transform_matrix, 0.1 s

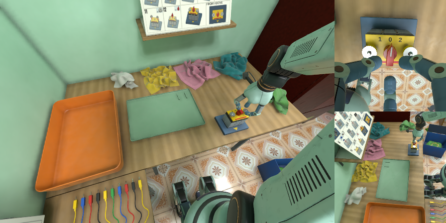R 324 -203 154, 7 -3 -100, -38 -92 0, 27, tips 0 -22 147, 18 12 147, -19 10 146. Base. Camera 47 197 633, 55 -10 -83, -18 -98 0
matrix: 0.922 -0.380 0.072 0.324 -0.379 -0.925 -0.035 -0.203 0.080 0.005 -0.997 0.154; gripper: 0.027; thumb: 0.000 -0.022 0.147; index: 0.018 0.012 0.147; middle: -0.019 0.010 0.146
base: 0.000 0.000 0.000

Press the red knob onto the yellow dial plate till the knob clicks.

matrix: 0.922 -0.381 0.070 0.335 -0.380 -0.925 -0.034 -0.202 0.078 0.004 -0.997 0.184; gripper: 0.028; index: 0.019 0.011 0.146; middle: -0.019 0.011 0.147
